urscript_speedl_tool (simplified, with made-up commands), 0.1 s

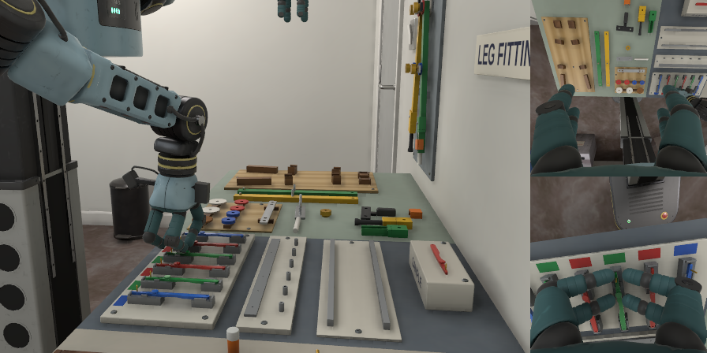R -149 302 769, -8 100 2, 26 0 97, 8, tips 19 -12 109, 19 12 109, -19 12 109, -19 -12 109. L 60 -93 1084, 0 100 0, -13 0 -99, 112, tips 19 66 131, 19 -66 131, -19 -66 131, -19 66 131. Base. Camera 316, 0 23 97, 100 1 0

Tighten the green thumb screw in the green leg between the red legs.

right: speedl(in_tool([-0.004, -0.046, 0.006, 0.17, 0.01, -2.18]), a=5)
right: rq_move(237)
right: set_thumb([0.000, 0.000, 0.000])
right: set_index([0.000, 0.000, 0.000])
right: set_middle([0.000, 0.000, 0.000])
right: set_ring([0.000, 0.000, 0.000])
left: speedl(in_tool([0.000, 0.000, 0.000, 0.00, 0.00, 0.00]), a=5)
left: rq_move(0)
left: set_thumb([0.000, 0.000, 0.000])
left: set_index([0.000, 0.000, 0.000])
left: set_middle([0.000, 0.000, 0.000])
left: set_ring([0.000, 0.000, 0.000])
set_base([0.000, 0.000, 0.00])
